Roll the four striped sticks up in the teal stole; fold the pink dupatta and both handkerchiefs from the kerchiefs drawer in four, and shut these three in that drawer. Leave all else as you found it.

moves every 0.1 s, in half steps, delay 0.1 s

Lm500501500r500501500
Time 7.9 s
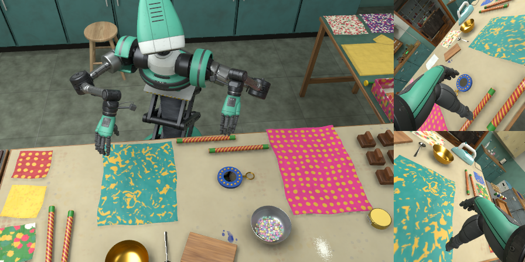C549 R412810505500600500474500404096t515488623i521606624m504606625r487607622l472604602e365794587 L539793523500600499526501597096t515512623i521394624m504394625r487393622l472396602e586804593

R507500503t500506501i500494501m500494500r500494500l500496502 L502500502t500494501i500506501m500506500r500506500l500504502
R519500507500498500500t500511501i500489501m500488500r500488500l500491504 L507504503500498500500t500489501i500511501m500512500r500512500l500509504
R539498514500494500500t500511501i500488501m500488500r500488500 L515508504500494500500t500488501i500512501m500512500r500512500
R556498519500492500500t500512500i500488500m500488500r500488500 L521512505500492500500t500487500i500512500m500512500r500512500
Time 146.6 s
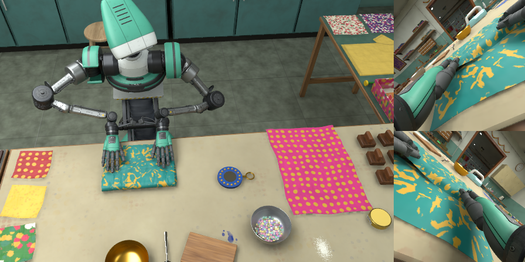C549 R411855512504592462510462408029t555604574i527642598m504654602r483644598l460622585e325795561 L465854518504592462490538592030t555396574i527357597m504346602r483355597l460377585e530839606

Rm500501498
Ri499500500m500501497r500498502
Rm500501497
Rm500501496
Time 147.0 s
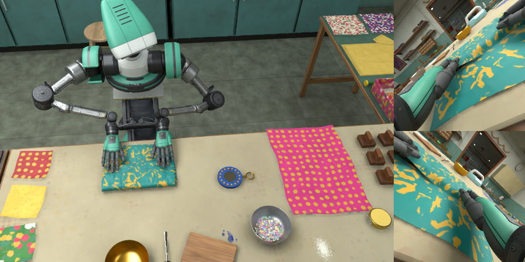C549 R411855512504592462510462408030t555604574i527643597m504654602r483645598l460622585e325795561 L465854518504592462490538592030t555396574i527357597m504346602r483355597l460377585e530839606

Rm500502495
Ri500500501m500501497 Lr499501500
Rm500499502r499497503
hold
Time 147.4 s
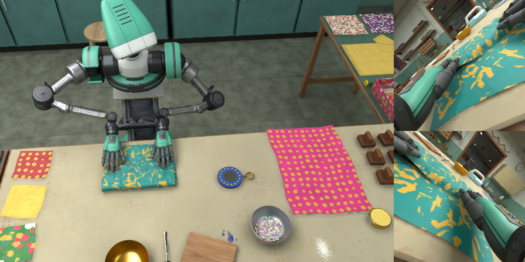C549 R411856512504593463510462408031t555604574i526644596m504656598r483646596l460622585e325795561 L465854518504592462490538592030t555396574i527357597m504346602r482355597l460377585e530839606

Rr499497504
Rr500497504
hold
Ri501499501
hold
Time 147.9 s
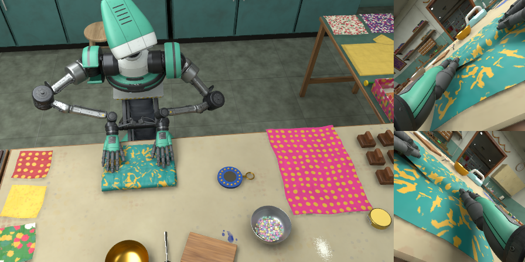C549 R411856512504593463510462408030t555604574i526644596m504654601r482645597l460622585e325795561 L465854518504592462490538592030t555396574i527357597m504346602r482355597l460377585e530839606

R500502498i501496504 L502504500
R500498498504500501500i501499500 L500498500506500501500
R500494498506500501500i500496503r500497503 L500492500508500501500i498505506
R499486496510500500500i500500498 L500484500508500501500r501500500
R501478494510500500500i500501497e500478500 L500478502510500500500
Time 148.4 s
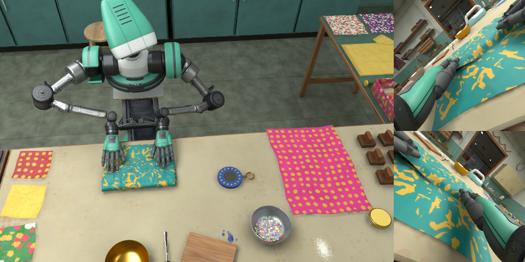C549 R411854512504593464510464407029t555604574i527642599m504654601r483643599l460622585e325794561 L465853518504593464490536593029t555396574i526358598m504346602r482356597l460377585e530839605

R501474494510500500500i500502495r500501499 L500474502510500500500i500502502
R501474496508500501500i500503496r500502497 L500474502508500501500i501498497
R499480496506500501500r500503497 L500478502506500501500i501496495
R500486498504500501500r500502498 L498486502504500501500i501496496e500492486
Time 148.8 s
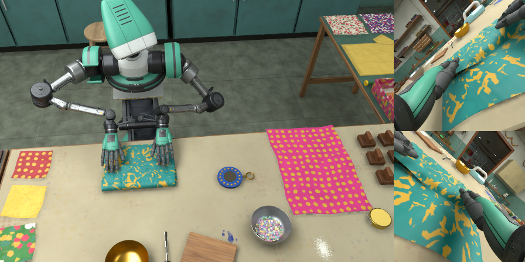C549 R411850511504595470511470405029t555604574i527643597m504654601r482643599l460622585e324790561 L465848519503595470490530595028t555396574i526361601m504346602r483356597l460377585e529837602

hold
Li501499499
hold
hold
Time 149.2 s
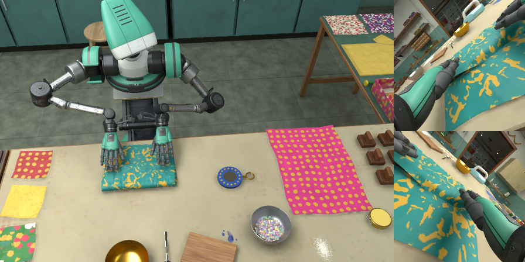C549 R411848511503596472511472405030t555604574i527644597m504654601r482645597l460622585e324790561 L465847519503596472490528595030t555396574i527357597m504346602r483356597l460377585e529836600

B498500500
B487500500
B472500500
R499494508500500500500 B459500499
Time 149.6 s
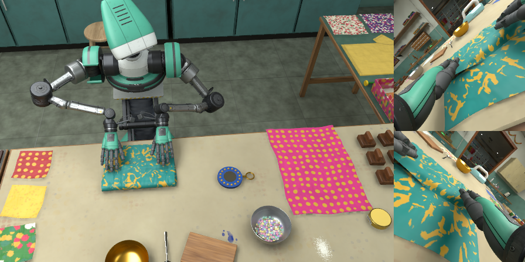C549 R411849513503596473511473404030t555604574i527644597m504654601r482645597l460622585e324790563 L464848521503596473490527596030t555396574i527357597m504346602r483356597l460377585e529836602

B456501499
B464501500
B480500500
hold
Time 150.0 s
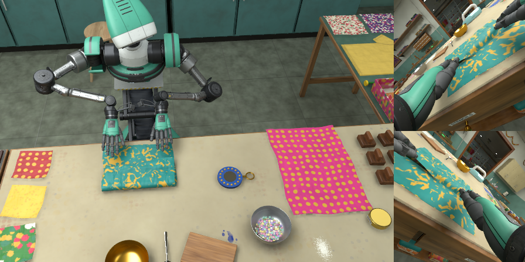C549 R409847533503596472511472405030t555604574i527644597m504654601r482645597l460622585e323789580 L462846541503596471490529595030t555396574i527357597m504346602r483356597l460377585e527836619

hold
L501502494502500500500
hold
hold
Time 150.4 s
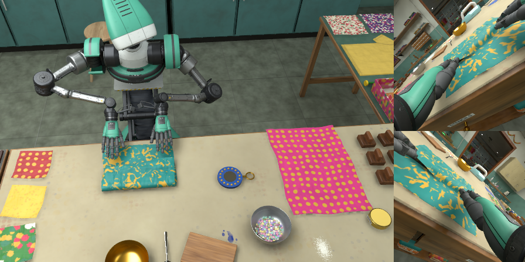C549 R409849530503596473511473404030t555604574i527644597m504654601r482645597l460622585e322790581 L462847539503596473490527596030t555396574i527357597m504346602r483356597l460377585e527836620

hold
hold
hold
hold
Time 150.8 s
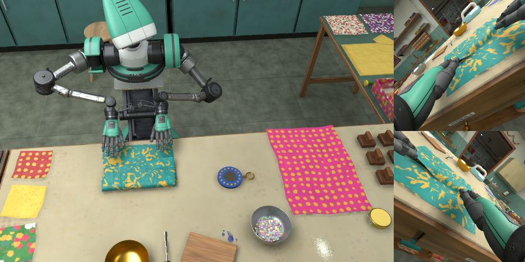C549 R409848531503596473511473404030t555604574i527644597m504654601r482645597l460622585e322789582 L462847539503596472490528596030t555396574i527357597m504346602r483356597l460377585e527836620

hold
R500500500502500500500 L500500502502500500500
R500500498506500501500 L500500500504500501500
R501504496508500501500 L500504498508500501500
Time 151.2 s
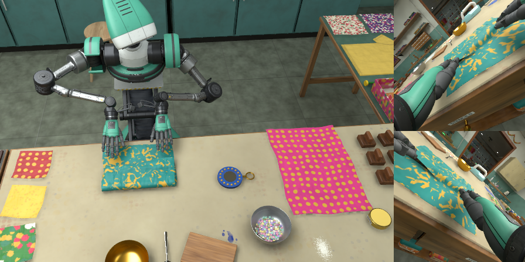C549 R409848531503596474510474404030t555604574i527644597m504654601r482645597l460622585e322789582 L462847540503596473490527596030t555396574i527357597m504346602r483356597l460377585e527836620

R501508494510500500500 L500508498510500500500
R501518496510500500500 L500514500510498500500
R499522496508500501500 L500518500508498501500
R500520498506500501500 L500518498506500501500
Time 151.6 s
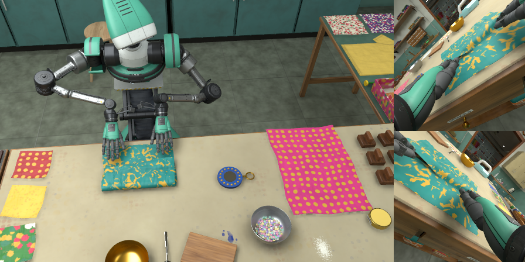C549 R409851530502598481511481402030t555604574i527644597m504654601r482645597l460622585e323790581 L462849539502598480489520597030t555396574i527357597m504346602r483356597l460377585e525837618

R500514498 L500514498
R500508500
hold
hold
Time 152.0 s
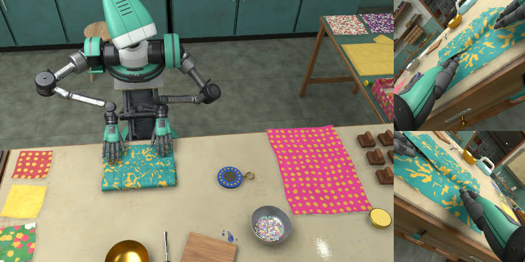C549 R409854530502599483511483402030t555604574i527644597m504654601r482645597l460622585e324791580 L462852539502598482489518598030t555396574i527357597m504346602r483356597l460377585e525837619

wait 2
L500498500
R502498498 L500494500
L500488498
R501500496 L502486498
R499500494 L501486494
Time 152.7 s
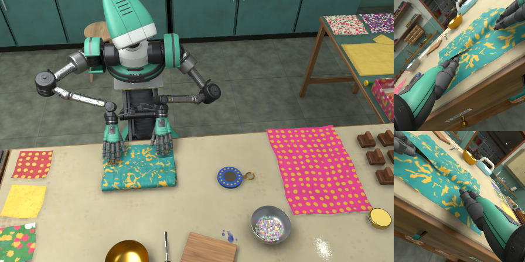C549 R409854529502598483511483402030t555604574i527644597m504654601r482645597l460622585e324791580 L462850539502598482489518598030t555396574i527357597m504346602r483356597l460377585e525837618

R499500494 L500488490
R499500496 L502494488
R501500496 L502498486
R501500494 L502502486
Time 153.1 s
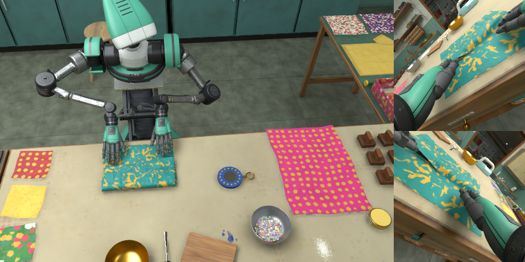C549 R409854528502598483511483402030t555604574i527644597m504654601r482645597l460622585e324791580 L463848537502598482489518598030t555396574i527357597m504346602r483356597l460377585e524836616

R501500494 L502504486
R501498496 L501508492
R501498496 L501512496
R501500496 L501514494
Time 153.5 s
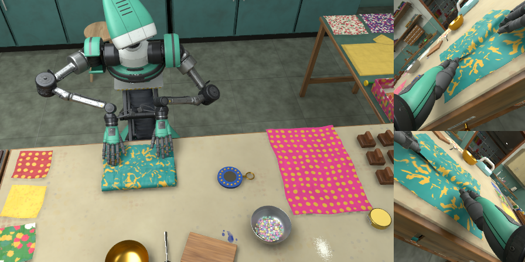C549 R410854527502599483511483402030t555604574i527644597m504654601r482645597l460622585e325791580 L463849534502598482489518598030t555396574i527357597m504346602r483356597l460377585e523837616

R501500496 L501512492
R501500496 L500510490
R501500496 L502508488m500501501
R499500496 L502504488
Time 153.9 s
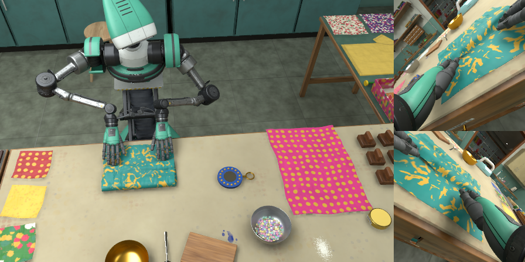C549 R410854526502598483511483402030t555604574i527644597m504654601r482645597l460622585e325791579 L463852532502598482489518598030t555396574i527357597m504346601r483356597l460377585e523837616

R499498496 L501500492
R499498496 L501498494
R501500494 L501498492
R502500488e509494494 L502500488
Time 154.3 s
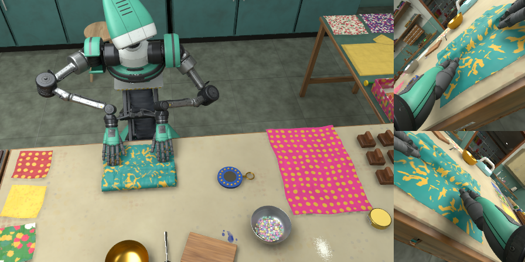C549 R410854525502598483511483402030t555604574i527644597m504654601r482645597l460622585e325791579 L463853530502598482489518598029t555396574i527357597m504347603r483356597l460377585e522837615

R503500481 L501500484
R503498479 L503500479m500500499
R503498479 L503498479
R503500479 L503500479
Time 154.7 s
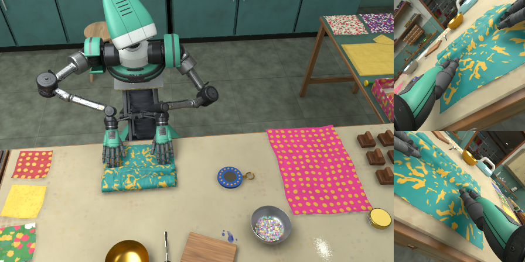C549 R410854521502599483511483402030t555604574i527644597m504653602r482645597l460622585e327790578 L464853527502598482489518598029t555396574i527357597m504347603r483356597l460377585e521837613

R503500479 L501500480m500499499
R503500479 L501500480e496492488
R503500479 L503500479
R503500479 L505500479
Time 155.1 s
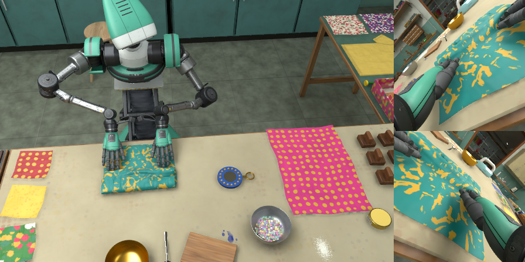C549 R411854517502599483511483402030t555604574i527644597m504653602r482645597l460622585e328791577 L464853522502598482489518598029t555396574i527357597m504347602r483356597l460377585e520836611

R503498479 L503500481
R503498479 L503500479
R503500479 L503500479
R501500480 L501500482
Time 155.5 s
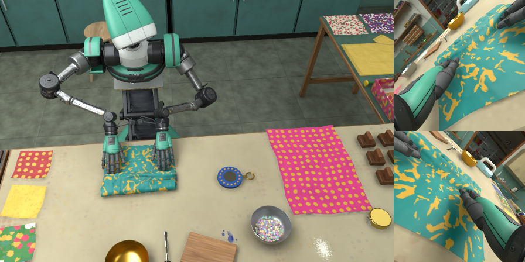C549 R411854512502599483511483402030t555604574i527644597m504653602r482645597l460622585e330791576 L465853518502598482489518598030t555396574i527357597m504347602r483356597l460377585e519836609

R501498482 L501500482
R502498486 L502500486m501499500
R502500489e508494497 L502500489
hold
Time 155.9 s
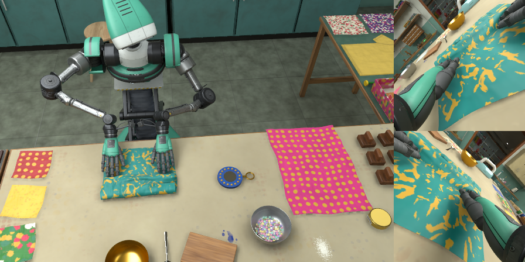C549 R412854508502599483511483402030t555604574i527644597m504653602r482645597l460622585e332791575 L465853514502598482489518598030t555396574i527357597m504346601r483356597l460377585e517835607

hold
hold
Lm499500500
L500498500
R499492506496500499500 L499492506498500500500
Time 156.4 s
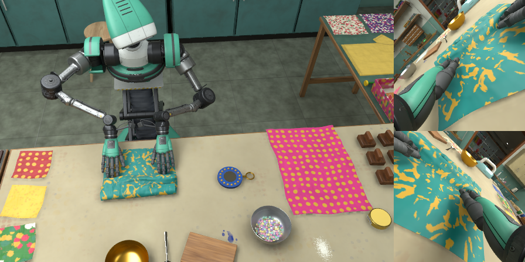C549 R412854508502598483511483402030t555604574i527644597m504653602r482645597l460622585e332790575 L465853513502598482489518598030t555396574i527357597m505346602r483356597l460377585e517835607

R499484508492500499500 L499484508492500499500
R500474498486500498500 L499476496484500499500
R503470483479500497500 L503472479479500497500
R505482467479500497500 L505484465479500497500
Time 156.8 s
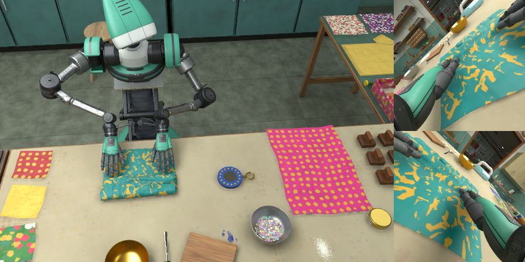C549 R412851508503597477510477403030t555604574i527644597m504653602r482645597l460622585e331790576 L465850513502597476489524596030t555396574i527357597m504346602r483356597l460377585e518835608

R505496455481500497500 L505496455481500497500
R506504448484500499500e518508489 L506504450484500499500
R506506450486500498500 L506506450486500498500
R506504450488500498500 L506506450488500498500
